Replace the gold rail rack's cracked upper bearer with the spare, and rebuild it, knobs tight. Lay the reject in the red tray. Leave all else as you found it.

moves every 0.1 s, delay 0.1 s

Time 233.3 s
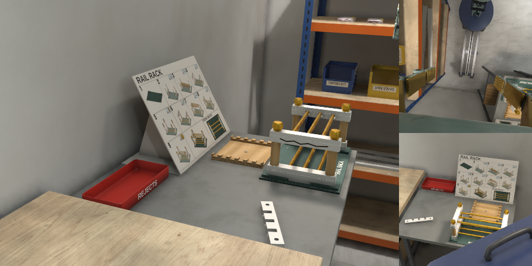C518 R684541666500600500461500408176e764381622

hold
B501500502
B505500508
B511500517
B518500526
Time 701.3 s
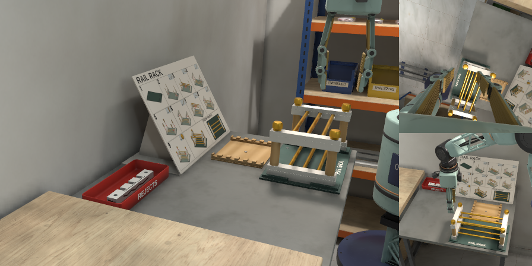C518 R591552522500600500403500523080e667412593

hold
hold
hold
hold
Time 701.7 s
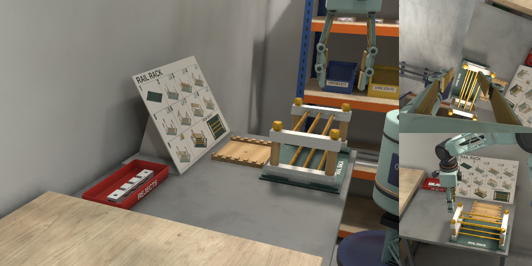C518 R591552522500600500403500523080e667412593

hold
hold
hold
hold
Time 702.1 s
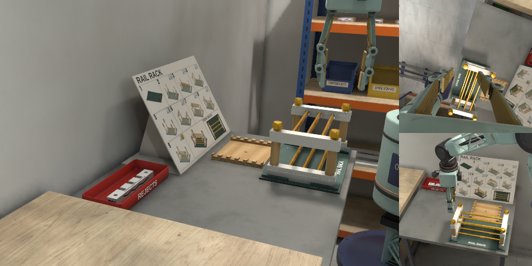C518 R591552522500600500403500523080e667412593

done
